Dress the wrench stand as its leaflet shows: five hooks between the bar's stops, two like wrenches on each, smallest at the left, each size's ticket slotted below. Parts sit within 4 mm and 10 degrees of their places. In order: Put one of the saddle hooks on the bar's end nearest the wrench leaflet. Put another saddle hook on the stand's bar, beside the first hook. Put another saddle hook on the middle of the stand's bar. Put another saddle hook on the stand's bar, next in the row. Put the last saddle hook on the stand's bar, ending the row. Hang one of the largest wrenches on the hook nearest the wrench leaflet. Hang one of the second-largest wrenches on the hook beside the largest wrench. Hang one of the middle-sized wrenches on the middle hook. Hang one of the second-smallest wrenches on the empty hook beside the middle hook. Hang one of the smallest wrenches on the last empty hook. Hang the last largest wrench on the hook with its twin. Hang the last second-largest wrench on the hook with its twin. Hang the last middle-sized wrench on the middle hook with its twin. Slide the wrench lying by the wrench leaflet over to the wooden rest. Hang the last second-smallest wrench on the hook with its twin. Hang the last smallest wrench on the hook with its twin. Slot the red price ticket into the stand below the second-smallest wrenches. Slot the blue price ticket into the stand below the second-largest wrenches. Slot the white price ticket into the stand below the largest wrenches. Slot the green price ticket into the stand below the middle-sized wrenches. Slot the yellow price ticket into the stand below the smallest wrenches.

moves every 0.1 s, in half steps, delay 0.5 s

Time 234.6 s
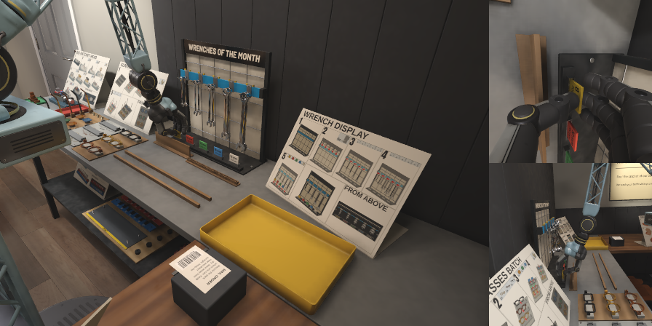C529 R427634554528590533558457569000t500501670i530527679m500522680r470527679e392462500

Rt500490504
Rt500489504m500500499
Rm500499500
Rt500491503m500499500
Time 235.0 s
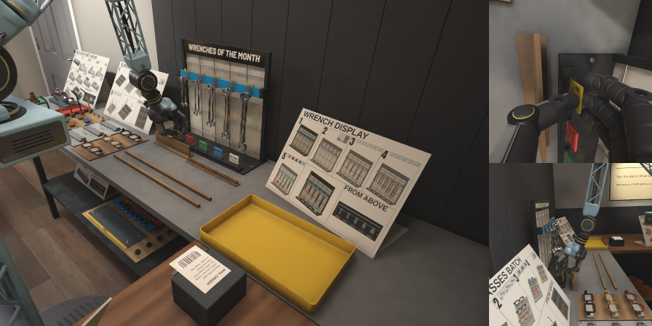C529 R427634554528590533558457569003t500497672i530527679m500523680r470527679e392462500

hold
Rt500493502
Rt500494502
Rt500496501
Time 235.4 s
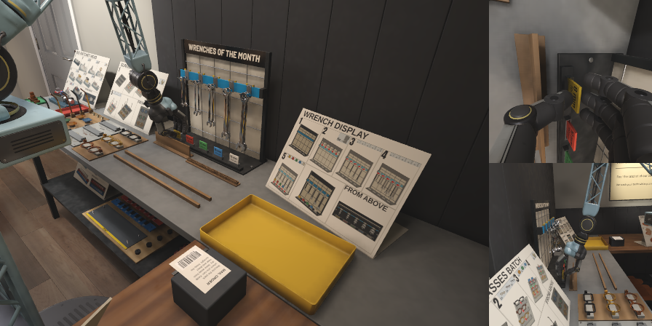C529 R427634554528590533558457569011t500491675i530527679m500525679r470527679e392461500

Rt500497501
Rt500498500
R496500497
R496484497t500498500
R493464493t500497501
R481450476502500498500t500499501
R464448456m500501499
R453444443m500502499
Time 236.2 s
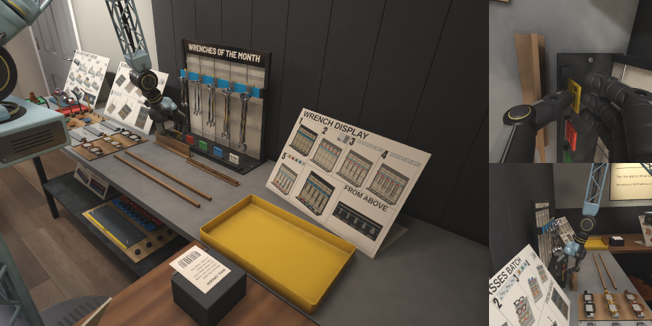C529 R427634554527590533558457569010t500491674i530527679m500525680r470527679e392461500

R448444436
R447442434t500501499
R447442434
R448444438
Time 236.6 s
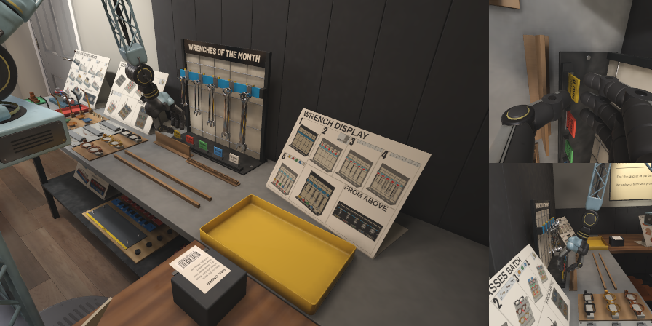C529 R423625549528590534558456569013t500489675i530527679m500525679r470527679e387453494

R453450443
R472470465
R490490487
hold
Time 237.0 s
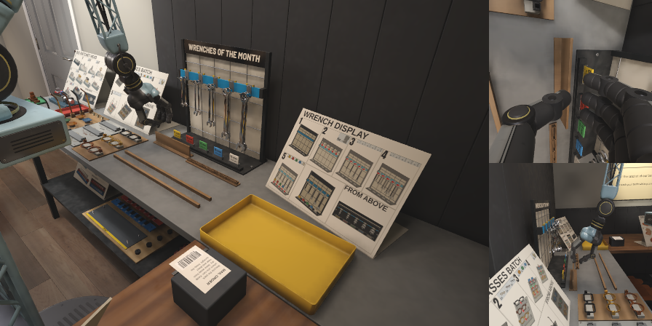C529 R412613536528590534558456569014t500490675i530527679m500527679r470527679e378440482

hold
R489488493495500505500t500483502i500540504m500518497r500539504
R478476489491500507500t500466494i500598478m500515492r500598478
R472470487491500507500
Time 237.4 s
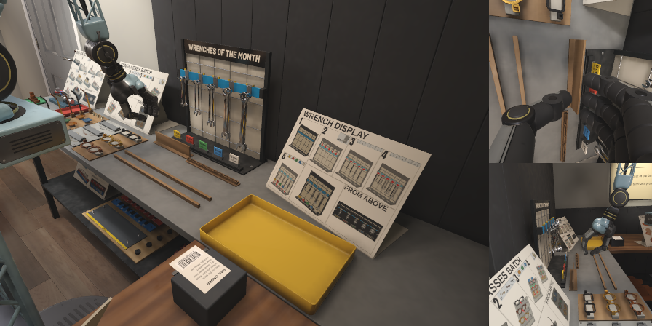C529 R405605528528590534558456569013t500490675i530527679m500527679r470527679e372433474

R474472487491500507500m500503494
R478476487491500507500t500491498i500516488m500501499r500516488
R478478489491500507500t500500501i500502499m500493498r500501499
R478478489491500507500t500499498i500502499m500500499r500501499
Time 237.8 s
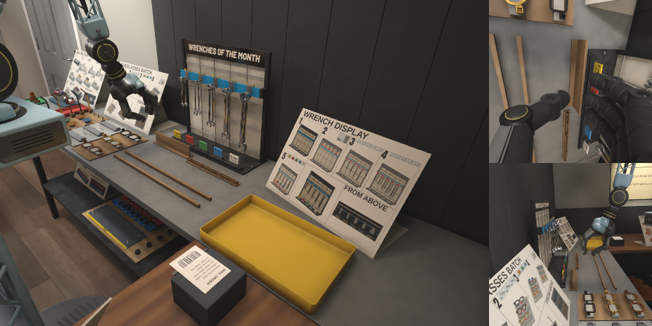C529 R403604527526592531559460570038t500477675i530571683m500538675r470570683e367431472

R476476489491500507500t500501500i500499501m500497499r500499500
R476472487489500507500t500498498i500500499m500503500r500502498
R474472485489500507500t500499498i500501498
R474474485489500505500i500505496
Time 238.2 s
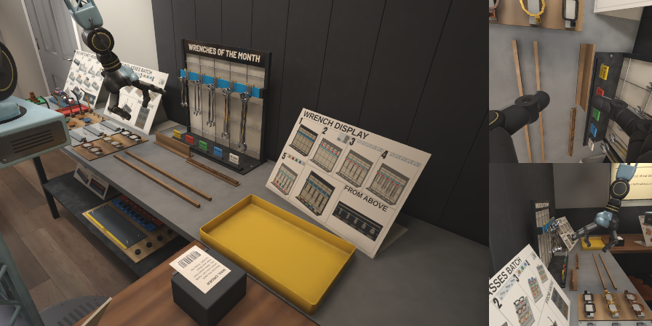C529 R398598524521595525561467572058t500458670i530624657m500539670r470624658e356428467

R485484490492500503500i500503497
Ri500503497m500501500
Ri500504496
Ri500505496
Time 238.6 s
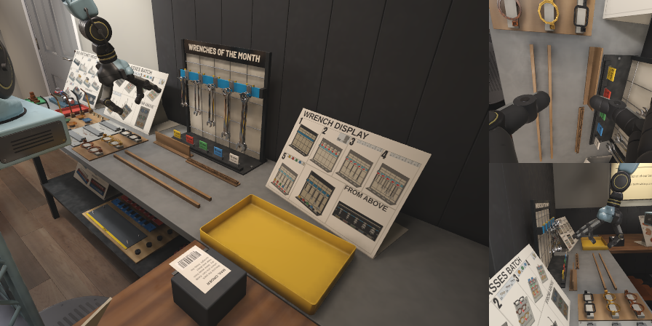C529 R392592521515597519562476574058t500458668i530620661m500539669r470624657e345426462

hold
hold
hold
hold
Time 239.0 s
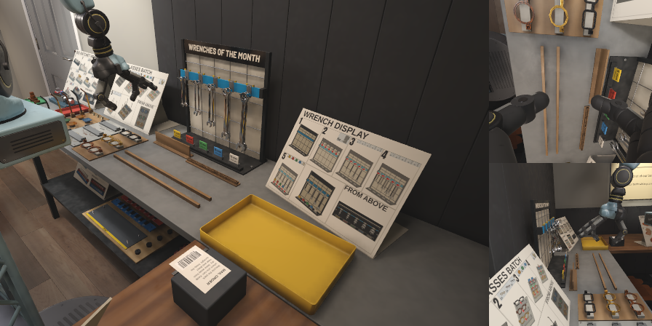C529 R390590520514598516563479575059t500458667i530620661m500540669r470625657e341426460

hold
hold
hold
hold
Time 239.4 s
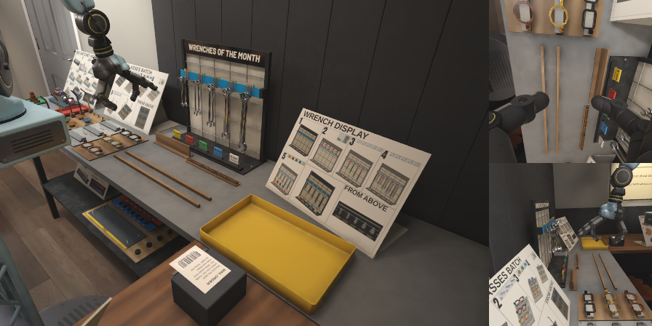C529 R390591520514598516563479575059t500458667i530625657m500540669r470625657e341426461

hold
hold
hold
hold
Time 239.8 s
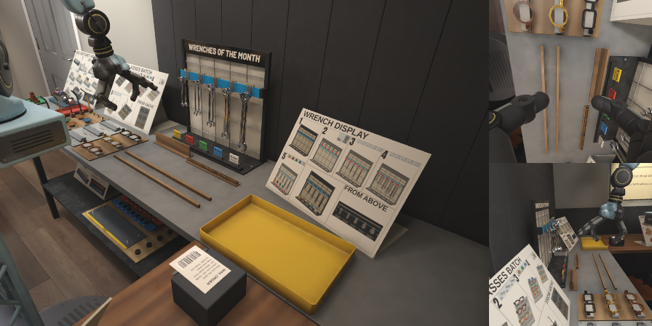C529 R390591520514598516563479575059t500458667i530625657m500540669r470625657e341426461

hold
hold
hold
hold
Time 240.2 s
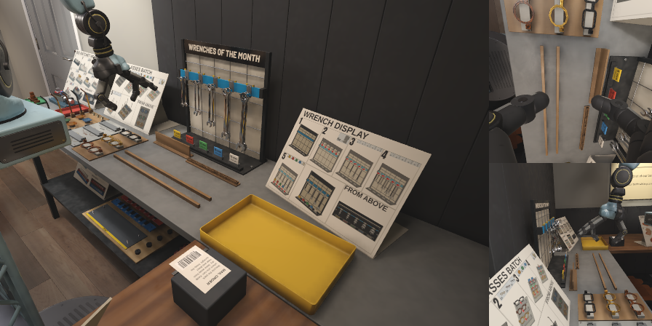C529 R390590520514598516563479575059t500458667i530625657m500540669r470625657e341426461

done
